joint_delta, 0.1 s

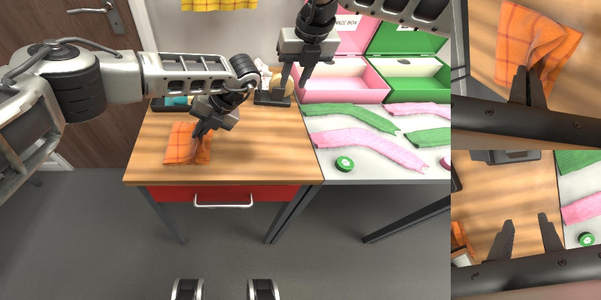R joints 96 32 -93 78 -91 85 47, 554 -168 962, 14 0 -99, 0 -100 0, 36. L joints 83 1 -102 65 -104 105 64, 484 76 848, 0 53 -85, 0 -85 -53, 3. Torso joints 383. Base. Head 0 52. Camera 115 0 1249, 62 0 -79, 0 -100 0

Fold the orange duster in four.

L489468487462493504497498 B500500500
